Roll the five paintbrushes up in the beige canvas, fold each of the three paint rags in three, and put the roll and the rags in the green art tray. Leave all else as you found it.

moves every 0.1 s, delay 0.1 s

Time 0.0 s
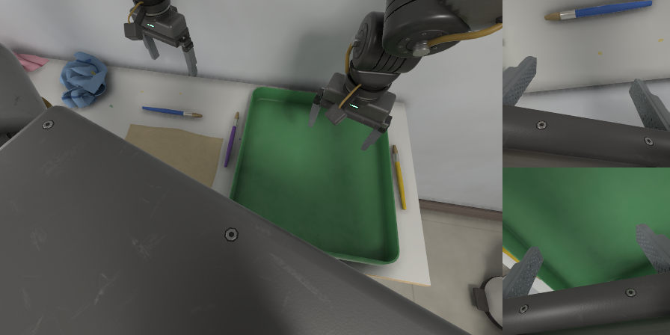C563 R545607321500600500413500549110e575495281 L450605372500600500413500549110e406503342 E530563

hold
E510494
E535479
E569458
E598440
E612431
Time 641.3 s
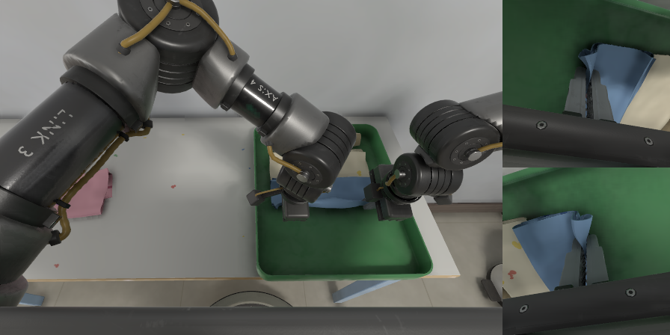C555 R571636314500597523501523403004e624538306 L521636313500597523499477597004e475534317 E500555

R500499498499500500510 L500500497499500500510
R500499496498500500514 L500500496498500500514
R500500494497500500500 L500500494497500500500
R500500494497500500510 L500499494497500500515
R500500495497500500500 L500499494497500500500
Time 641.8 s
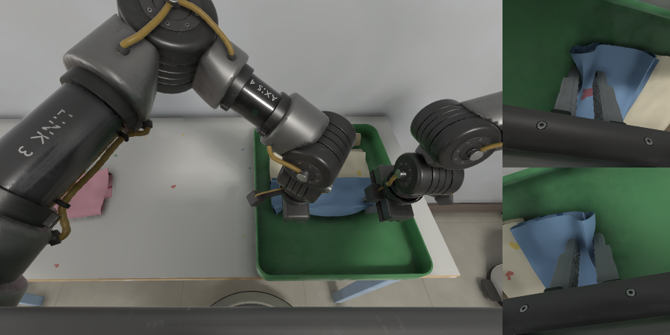C555 R571636312500598520501520402025e624538306 L521636312500598520499480598024e474534317 E500555

R500499495497500500508 L499499495497500500509
R500499495497500500500 L499500495497500500500
R500499494497500500509 L500500494497500500509
R500499494497500500500 L500500494497500500500
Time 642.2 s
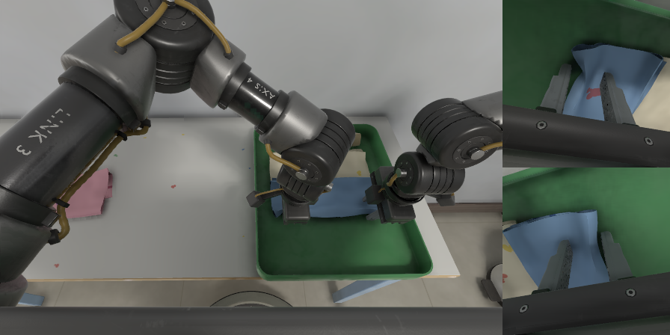C555 R571636310499599516501516401042e624537305 L521635309500599516499484599042e473535317 E500555

R500499494497500500509 L500499494497500500509
R500500495497500500500 L500499495497500500500
R500500495497500500509 L500499495497500500509
R500500495497500500500 L500500495497500500500
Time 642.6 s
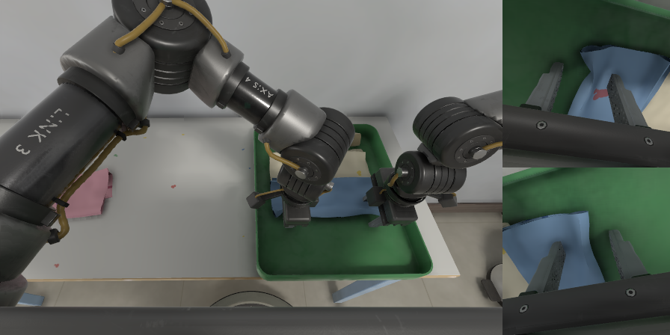C555 R571635308499599512501512401053e624537305 L521635307500599513499487599053e473535318 E500555

R500499494 L500500494497500500500
R500499496498500500500
hold
hold
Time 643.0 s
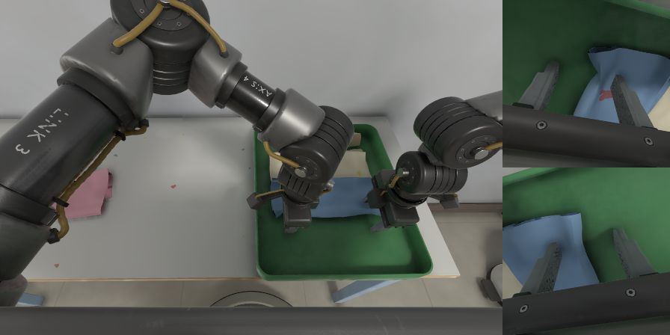C555 R571635306499600509501509400062e624536305 L521635306500600509499491600062e472535318 E500555

hold
R499488501500500503500 L500487501499500496500
R499475502499499507500 L500474502499500492500
R499466502499499510500e530479466 L499465503499501490500e468477509
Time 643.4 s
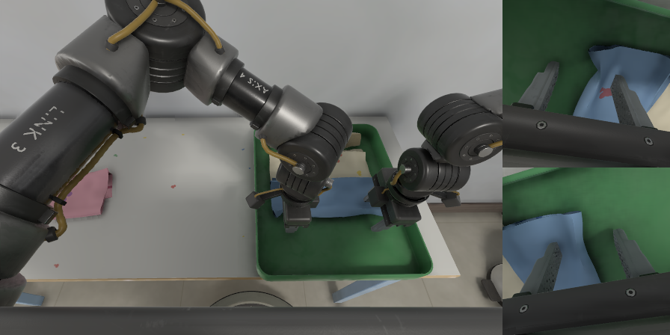C555 R571633306497600509501509400062e625536304 L521632306503600508498492600062e471535318 E500555

R499468501499499510500 L499468501499501490500e470478506
R500479501499499507500 L500479501e480486504
R500491501 L500492501499500497500e490495502
Le497500501
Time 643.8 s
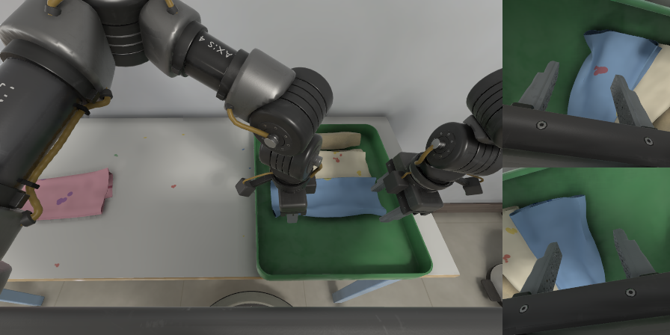C555 R571622307486599507502507400062e635529293 L521622307514599508498493600062e460527321 E500555

hold
hold
R500503503499501498495 L499502504500500502495
R500506508499501497500 L499505508499500503500
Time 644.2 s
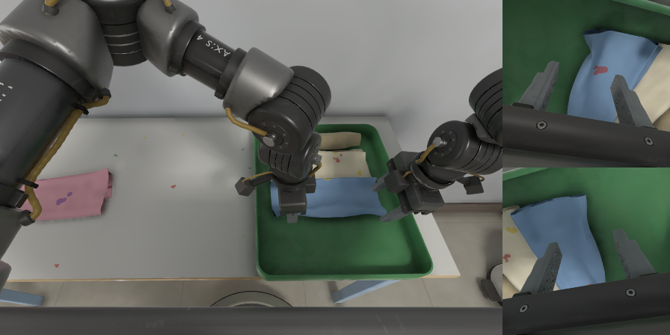C555 R571622308486599507501507400062e635529293 L521622307514599507498493600061e460527321 E500555

R500508511498500496500 L499508511498500504500
R500508512498500496500 L499509511497500504495
R500508511498500496495 L500508510498500504500
R500507510498500496500 L500507510498500504495
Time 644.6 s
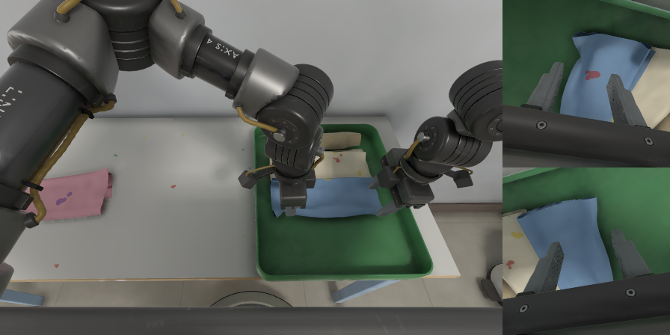C555 R571626312492600504501504400052e631530298 L521625311508600504499496600052e462529321 E500555

R500507510498500495495 L499507510498500504500
R500507510498500495500 L499507511498500504495
R499508511498500496495 L499508511498499504500
R499508510499500496500 L499508510499499504495
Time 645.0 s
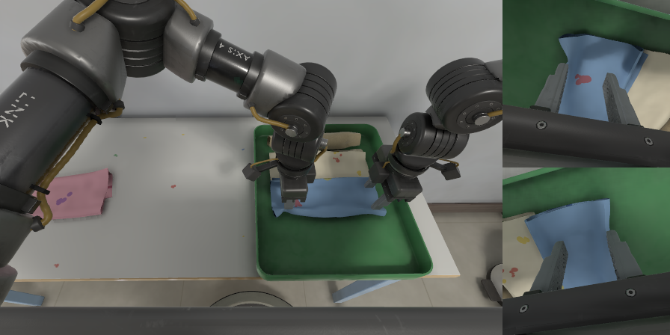C555 R571628316498600501502501400042e625530303 L520628315503600501498499600042e464531320 E500555

R500510507499500497495 L499510506499500503500
R500513502 L500513502500500501495
R501515500500500500495 L500515501500500500500
R500514500 L500515500500500500495
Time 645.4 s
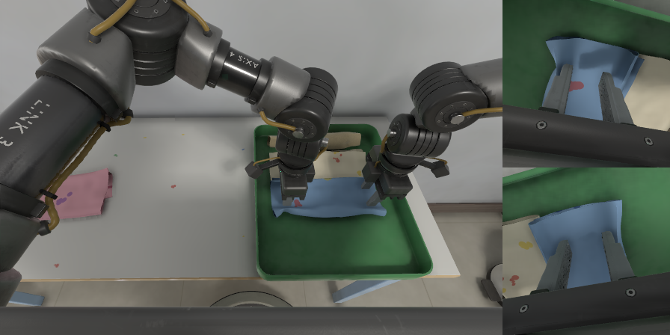C555 R571633318500600500502500400032e622533306 L520633317500600500498500600032e466535320 E500555

R500509500500501500495 L500509500
L500504499500500500495
R500500500500500500495
L499500500500500500495
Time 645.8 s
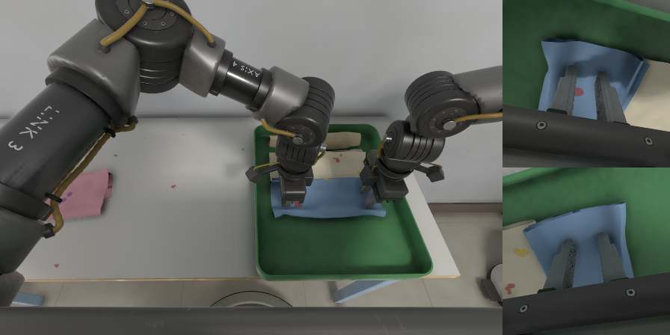C555 R571636318500600500501500400022e622535307 L520636317500600500498500600022e467537320 E500555

R500500500500500500495
L500500500500500500495
R499500500500500500495
hold
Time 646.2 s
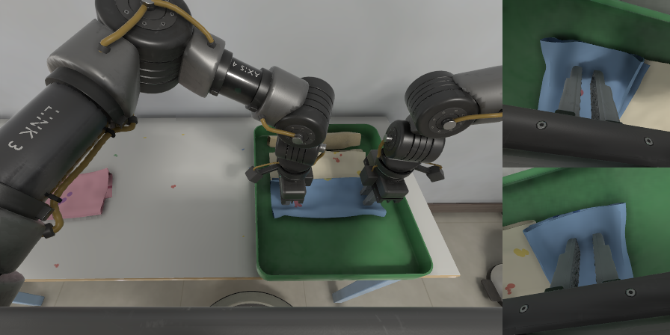C555 R571636318500600500501500400012e622535307 L520636317500600500498500600012e466537320 E500555

R500501500 L500501500
R500502500 L500502500
R500503500
L500502500
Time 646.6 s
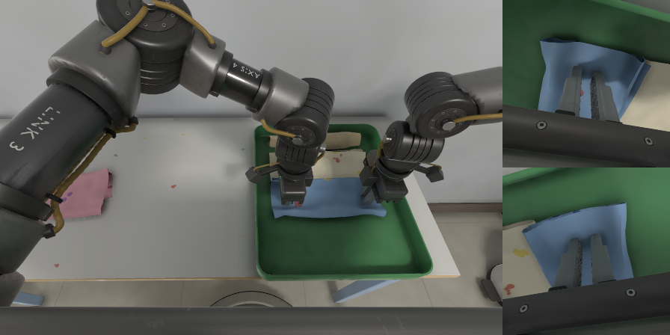C555 R571636318500600500501500400012e622536307 L520636317500600500498500600012e466537320 E500555

R500502500 L500502500
R500502500 L500502500
R500502500 L500502500
R500502500 L500502500
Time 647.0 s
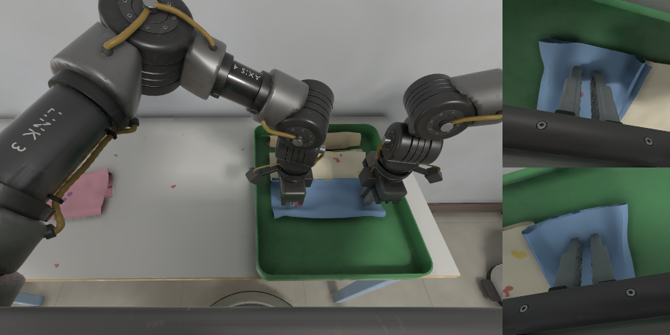C555 R571637318500600500501500400012e622536307 L520637317500600500498500600012e467538321 E500555

R500500500 L500500500
hold
L500499500
hold
hold
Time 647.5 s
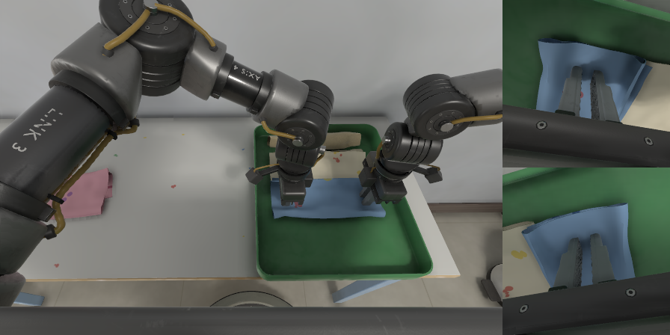C555 R571637318500600500501500400012e622536307 L520637317500600500498500600012e467538321 E500555

hold
R500499500 L499499500
R500498499501500500508 L499498499501500500508
hold
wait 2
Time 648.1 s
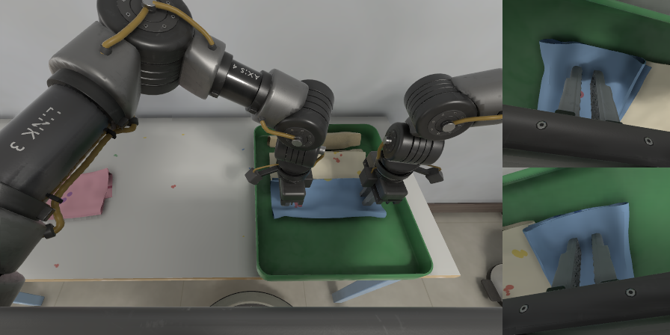C555 R571637318500600501501501400020e622536307 L520636317500600501498499600020e467537321 E500555

R500500500500500500508 L500500500500500500508
R500500499 L500500499
R500500499500500500508 L500500499500500500508
R500500498 L500500499
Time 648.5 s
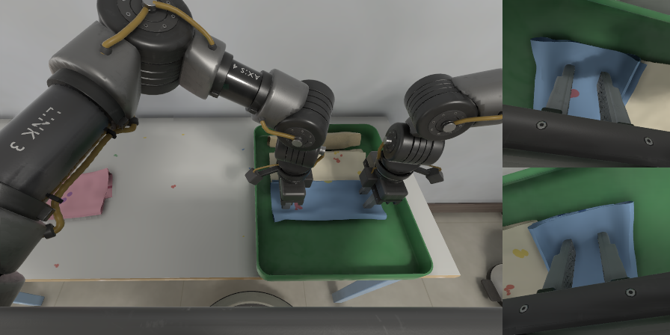C555 R571637317500600501501501400035e622536307 L520636317500600501498499600035e467537320 E500555

R500500499500500500508 L500500499500500500508
hold
R500499499500500500508 L500500498500500500508
hold
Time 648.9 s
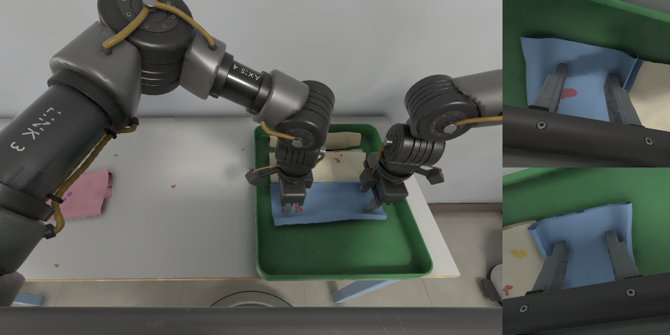C555 R571637317500600501501501400044e622536307 L520636316500600501498499600044e467537320 E500555

R500499499500500500508 L499500499500500500508
R500500499 L499500499
R499500499500500500508 L500500499500500500508
R499501498
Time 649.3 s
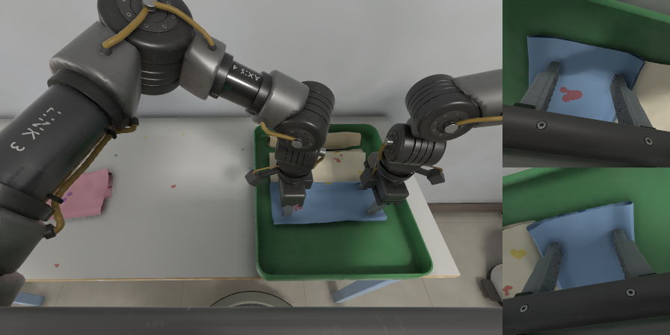C555 R571636317500600501501501400066e623536306 L520637316500600501498499600067e467537320 E500555

R500501499500500500509 L500499499500500500508
R500500499
R500500499500500500508 L499500499500500500508
L500500499
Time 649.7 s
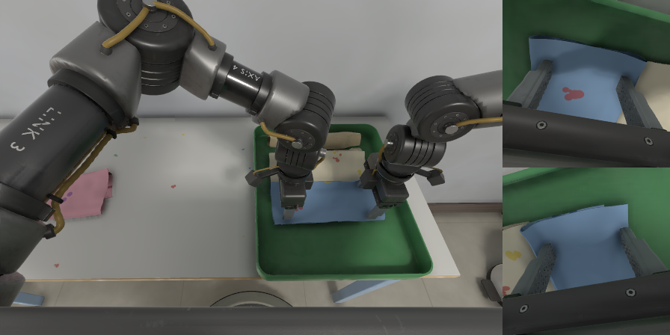C555 R571636316500600501501501400083e623536306 L520636316500600501498499600083e467537320 E500555

R500500499500500500508 L500500498500500500508
hold
R500500499
R500500499
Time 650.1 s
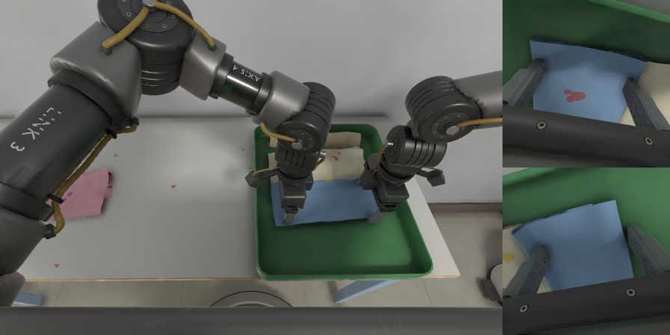C555 R571636316500600501501501400092e623536306 L520636315500600501498499600092e467537320 E500555

hold
hold
hold
R500485500 L500486499
R500471500 L500472499
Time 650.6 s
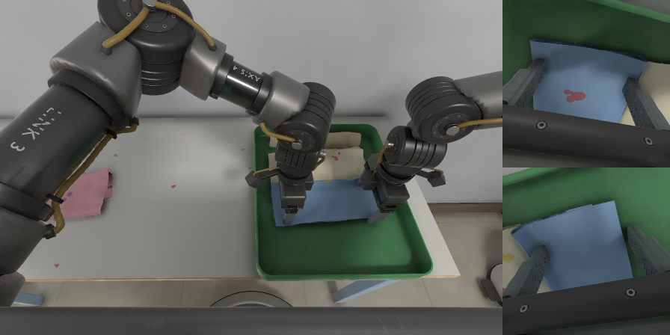C555 R571637316500600501501501400092e623536306 L520636315500600501498499600092e467537320 E500555

R499462500 L500462500
R499464499500500500496 L497463500500500500496
R500471502500500502500 L484471502
R502478504500500503495 L470478504500500499495e467480505
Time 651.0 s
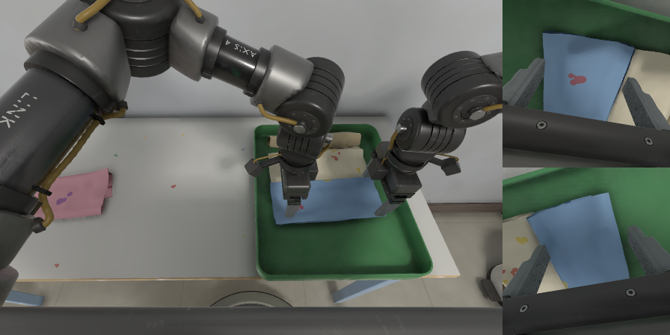C555 R571624316500600501501501400090e624528304 L520624315500600501498499600089e465529320 E500555

R502483506500500504500 L460483505e457482507
R501483506501499504496 L458483506501500498496e455483505
R501484505501500504500 L458484505
R502484505501500505496e510492486 L459484505501500499496
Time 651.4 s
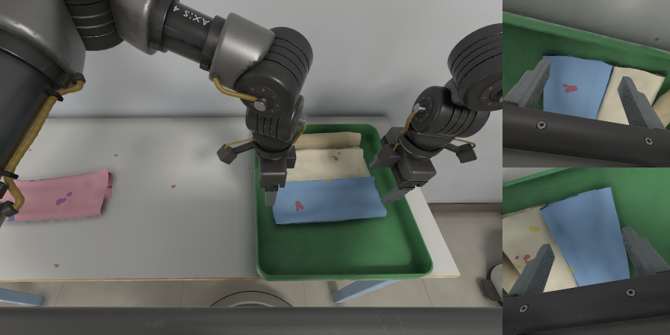C555 R572615318494600502502502400081e630523297 L505615317503600502498498600080e445520322 E500555

R503484506501500505500 L459484505501500499500
R503483506501499504496 L459484505501500499496
R502484505501500504500 L459484505501500499500
R501483506501500504496 L459483505501500499496
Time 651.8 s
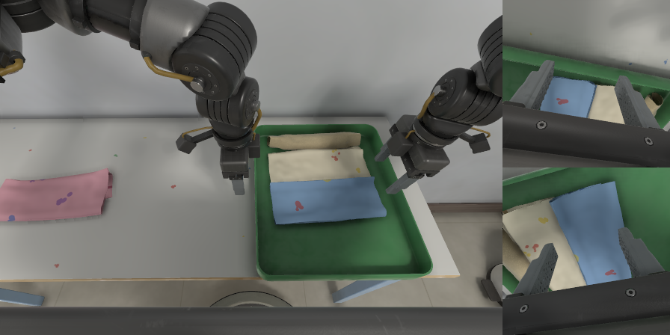C555 R573609320488599503502503400073e633521292 L488609319504600504498496600072e427516321 E500555

R502484506501500505500 L459483505501500499500
R502483506501500504496 L459483505501500499497e453487486
R502484505501500504500 L459484505e454488484
R502484505501500504500 L461485505501500499500e457490482
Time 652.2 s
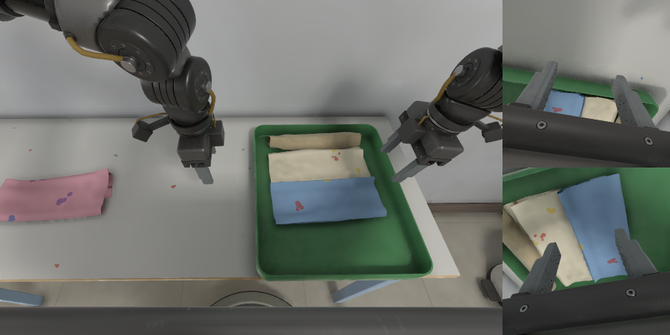C555 R574604322483598504502504400065e636520288 L475604320506600505498495600065e413513318 E500555

R501490503501500503500 L474490503
L489496501
hold
hold
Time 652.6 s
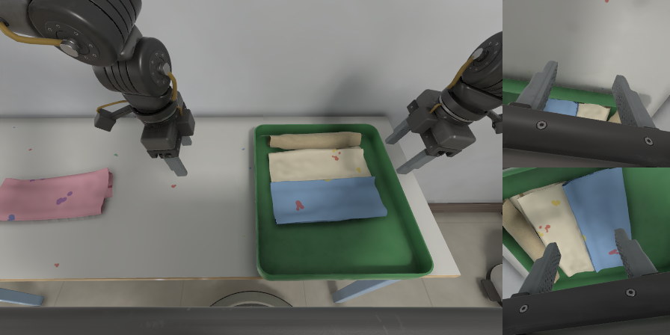C555 R574599323479598505501506400065e638519285 L464599322507600506498494600065e402510313 E500555

hold
R481499497500500498500 L501500500
R463499493500500497500 L503500500500500501500
R451500491500500496500e461481536 L504500501
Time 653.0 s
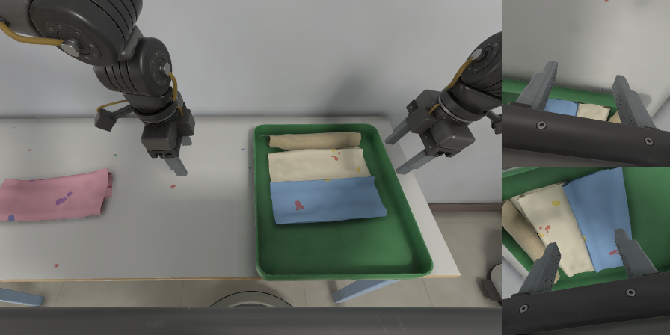C555 R570599323480598505501506400065e633517290 L464599322507600506498494600065e402510313 E500555

R449500491500500496500e456480536 L503500501500500502500
R451500491500500496500e452482535 L504500500500500502500
R450500490500500497500e449485533 L505500499500500502500
R451500491500500497500 L505499499
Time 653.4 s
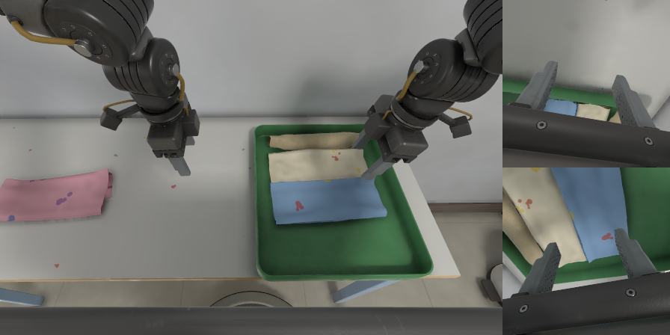C555 R551599319486599505502506400065e615510304 L466599322504600506498494600065e407509314 E500555

R451500491500500497500 L504500500500500502500
R451499491500500496500 L503500500
R451499491500500496500 L504500500500500502500
R451500491500500497500e437490514 L504499500500500502500
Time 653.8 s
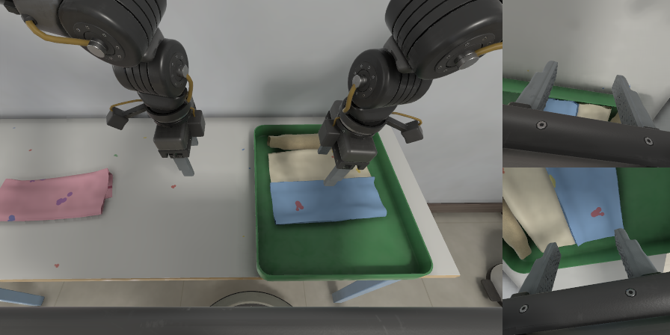C555 R532599315491599506502506400065e591506313 L468599322502600506498494600065e410508315 E500555

R454500491500500497500 L504500500
R469500494500500498500 L503500500
hold
hold
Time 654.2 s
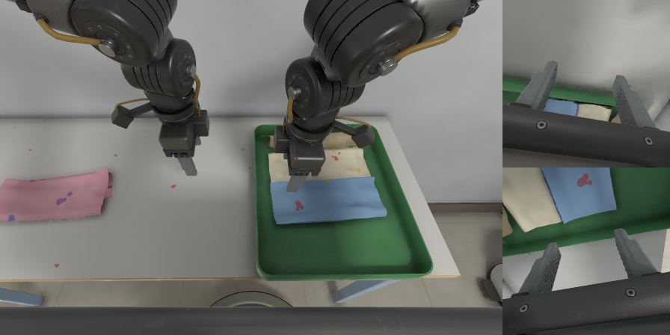C555 R517599313495600506502506400065e576504316 L469599322500600505498495600065e412508315 E500555

R502500500
hold
B500500502
B500500506
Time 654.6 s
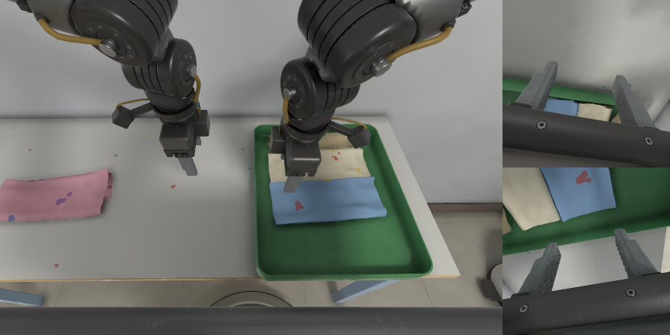C555 R517599313495600506502506400065e575504316 L469599322500600506499494600065e412508315 E500555

B500500513
B500500521
B500500528
B500500535
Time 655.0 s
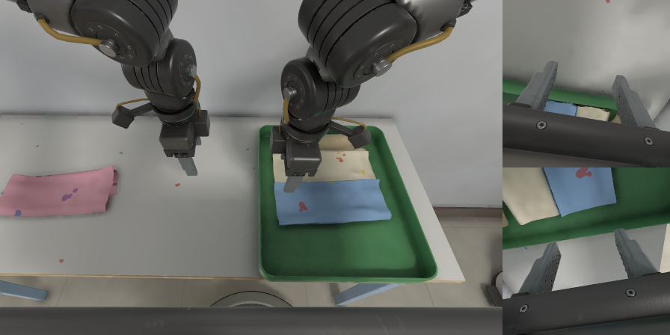C555 R517599313494600506502506400065e575504316 L469599322500600506499494600065e412508315 E500555

L498500500 B500500542
R499500500 B500500549
B500500554
B500500560
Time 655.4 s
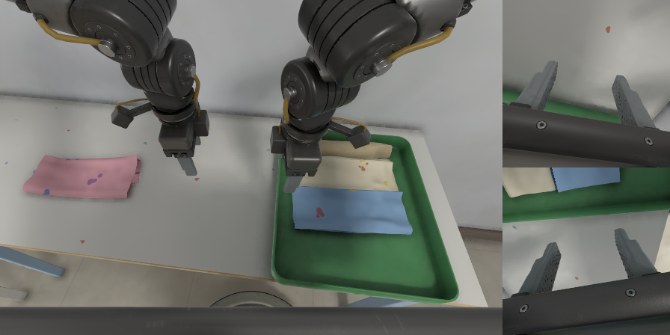C555 R516599313495600506502506400065e573504317 L469599322500600506499494600065e409508313 E500555

B500500565
B500500570
B500500575
L499500499 B500500579
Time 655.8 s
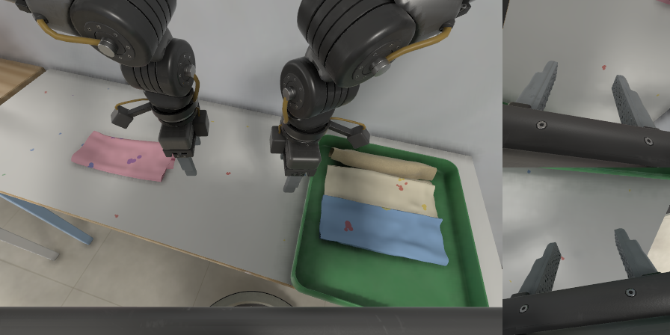C555 R516599313495600505502506400065e572504318 L469599322500600505499495600065e409508312 E500555

R499499500 B500500581
B500500585
B500500586
B500500587
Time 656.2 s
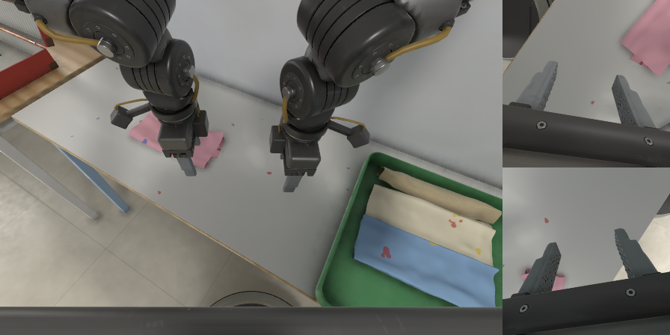C555 R516599313495600505502506400065e572504318 L468599322500600505498495600065e408508312 E500555

R500500499 B500500588
B500500590
B500500589
L500499499 B500500589
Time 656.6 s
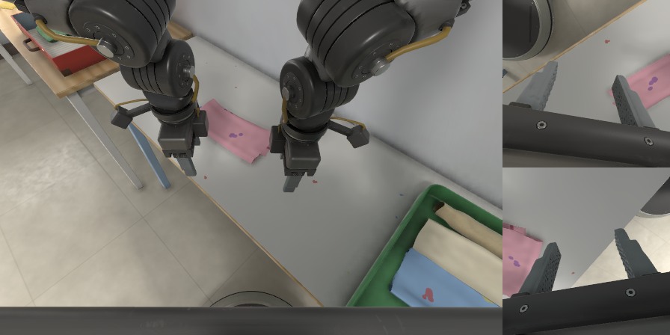C555 R516599313495600505502506400065e575504316 L468599322500600505499495600065e411508315 E500555

B500500586
B500500585
B500500582
B500500580
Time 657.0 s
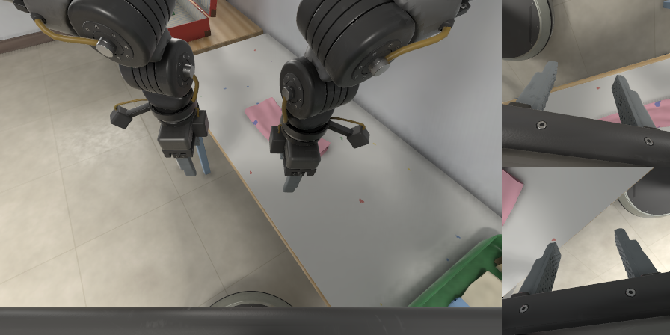C555 R516599313495600505502506400065e572504318 L469599322500600505499495600065e408508312 E500555

L500500500 B500500575
B500500571
B500500567
B500500561
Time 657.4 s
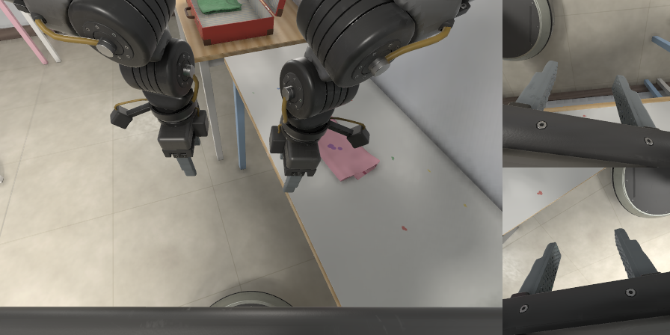C555 R516599313495600505502506400065e573504318 L469599322500600505499495600065e409508313 E500555

B500500556
L501500500 B500500549
B500500543
B500500536
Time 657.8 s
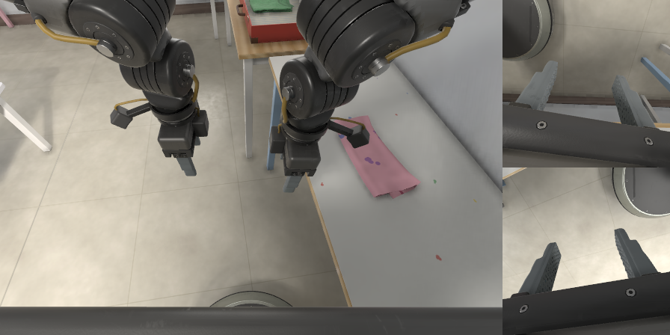C555 R516599313495600506502506400065e574504317 L469599322500600506499494600065e410508314 E500555

R501500500 B500500529
B500500523
L501500500 B500500515
R502500499 B500500508
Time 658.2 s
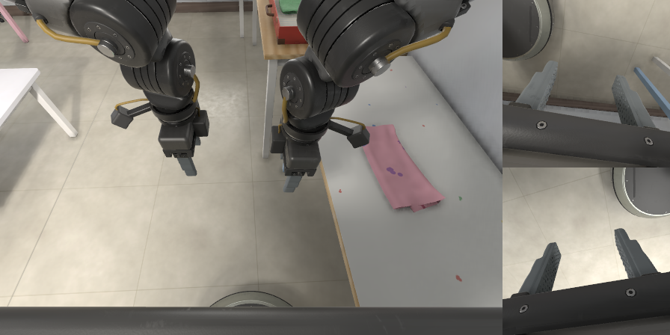C555 R516599313495600506502506400065e575504316 L469599322500600506499494600065e411508315 E500555

B505500502
L501499500 B517500500
B533500499
B547500500
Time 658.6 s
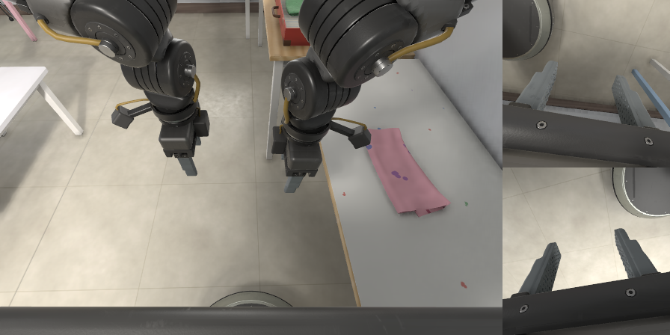C554 R517599313495600506502506400065e576504320 L469599323500600506499494600065e412508319 E500555

B555500500
B558500500
B553500499
B543500499
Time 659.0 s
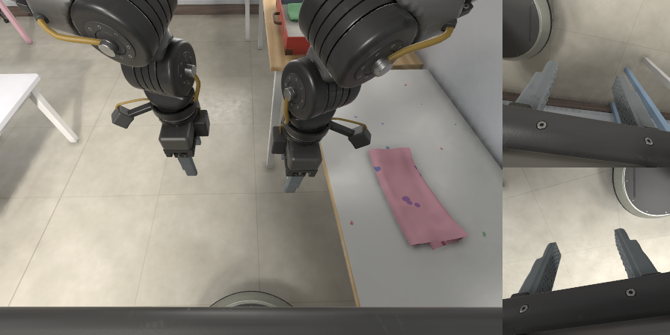C555 R517599312495600505502505400065e576504318 L469599322500600505499495600065e412508317 E500555

B529500500
B513500499
B502500494
B499500484
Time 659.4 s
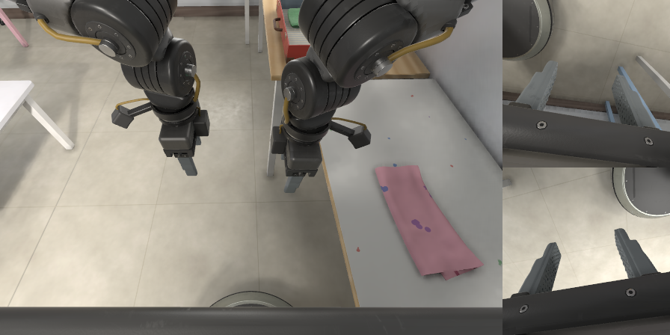C555 R517600312495600505502505400065e576504314 L469599322500600505499495600065e412508314 E500555

B499500472
L502501502 B500500460
B500500450
L502500500 B500500441
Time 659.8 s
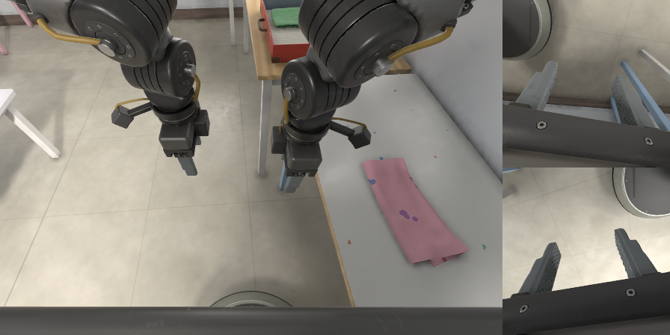C555 R517599312495600506502506400065e578504314 L469599322500600505499495600065e414508317 E500555

R501499499 B500500433
B500500427
R501500500 B500500422
B500500419
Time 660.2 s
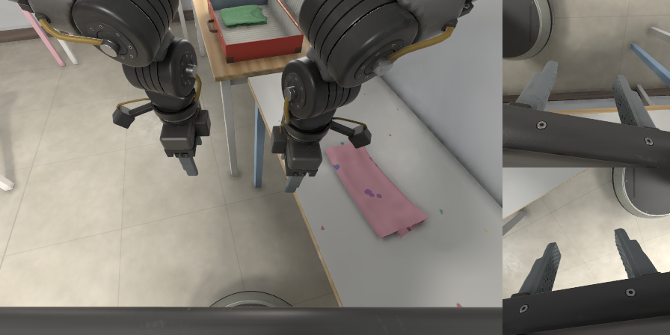C555 R517599313495600506502506400065e579504314 L469599322500600506499494600065e415508318 E500555

R501500499500501500500 L500500500 B500500416
B500500417
B500500418
B500500421
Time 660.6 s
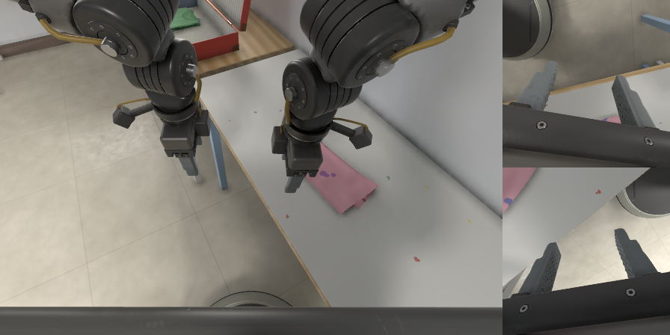C555 R517599312495600506501506400065e579504314 L469599322500600505499495600065e415508318 E500555

B500500427
R499500500 B500500434
B500500442
B500500451
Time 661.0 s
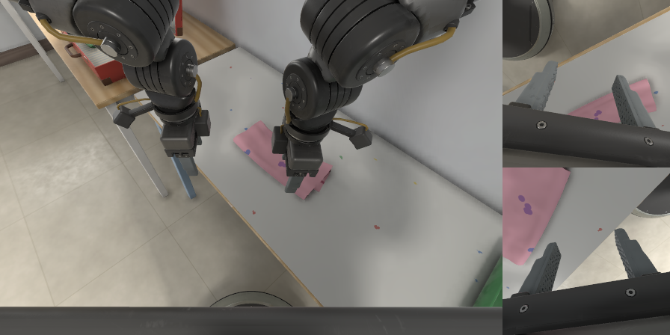C555 R517599312495600506501506400065e578504314 L469599322500600505499495600065e414508317 E500555

B500500461
L499500500 B500500472
R499499500500499500500 B500500483
R498499500 L498500499
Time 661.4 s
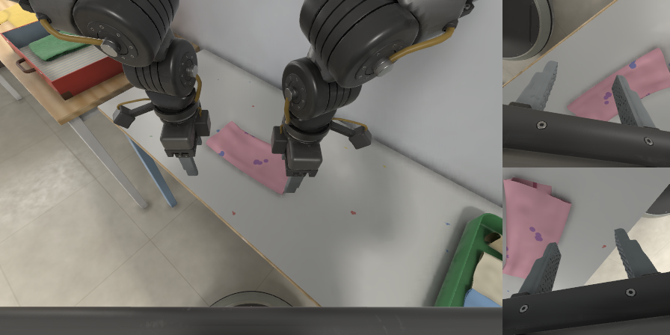C555 R517599312495600506501506400065e576504316 L469599322500600505499495600065e412508316 E500555

hold
hold
hold
hold
